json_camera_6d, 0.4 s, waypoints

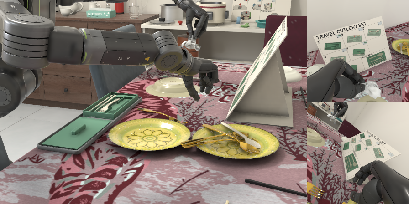R 129 -27 1112, 24 79 56, 65 -56 52, 20, tips 15 28 125, 24 63 126, 6 64 125, -10 40 66, -22 39 59. L 147 -234 1451, -13 99 -10, -95 -9 31, 0, tips 19 -40 125, 26 -51 126, 6 -43 123, -10 -43 56, -22 -42 51. Base. Camera 1197, -1 -95 -32
{"right": {"position": [0.129, -0.027, 1.112], "rotation": [-0.724, -0.235, 0.649, 0.645, -0.563, 0.516], "gripper": 0.020, "thumb": [0.015, 0.028, 0.125], "index": [0.024, 0.063, 0.126], "middle": [0.006, 0.064, 0.125], "ring": [-0.010, 0.040, 0.066], "little": [-0.022, 0.039, 0.059]}, "left": {"position": [0.147, -0.234, 1.451], "rotation": [-0.300, -0.131, -0.945, -0.945, -0.095, 0.313], "gripper": 0.000, "thumb": [0.019, -0.040, 0.125], "index": [0.026, -0.051, 0.126], "middle": [0.006, -0.043, 0.123], "ring": [-0.010, -0.043, 0.056], "little": [-0.022, -0.042, 0.051]}, "base": [0.000, 0.000, 0.000]}

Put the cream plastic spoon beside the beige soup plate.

{"right": {"position": [0.181, 0.008, 1.107], "rotation": [-0.535, -0.347, 0.770, 0.782, -0.547, 0.297], "gripper": 0.010, "thumb": [0.015, 0.034, 0.123], "index": [0.023, 0.061, 0.125], "middle": [0.006, 0.061, 0.124], "ring": [-0.010, 0.041, 0.065], "little": [-0.021, 0.039, 0.058]}, "left": {"position": [0.147, -0.234, 1.451], "rotation": [-0.300, -0.131, -0.945, -0.945, -0.095, 0.313], "gripper": 0.000, "thumb": [0.016, -0.052, 0.121], "index": [0.022, -0.043, 0.123], "middle": [0.006, -0.043, 0.123], "ring": [-0.010, -0.043, 0.056], "little": [-0.021, -0.041, 0.051]}, "base": [0.000, 0.000, 0.000]}
